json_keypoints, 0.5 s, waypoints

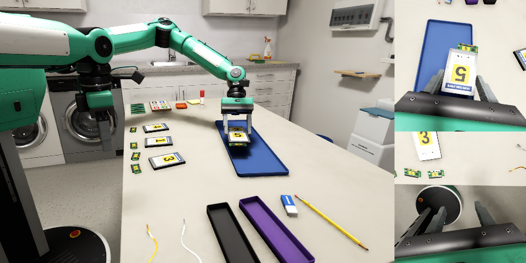R 436 147 939, 1 0 -100, 90 -44 1, 63. L 575 560 860, 35 -51 -79, -83 -56 0, 69. Camera 908 -124 1163, -55 74 -38, 80 60 0
{"right": {"points": [434.9, 147.1, 1059.1, 398.7, 165.2, 938.7, 473.0, 128.3, 939.4]}, "left": {"points": [532.8, 620.9, 953.8, 538.3, 534.7, 859.5, 611.9, 585.0, 859.8]}}

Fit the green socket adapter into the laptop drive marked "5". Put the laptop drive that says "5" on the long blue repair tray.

{"right": {"points": [432.6, 137.7, 1062.0, 396.3, 155.5, 941.7, 470.5, 118.7, 942.4]}, "left": {"points": [532.1, 647.9, 947.9, 554.3, 566.7, 853.7, 612.6, 620.5, 854.4]}}
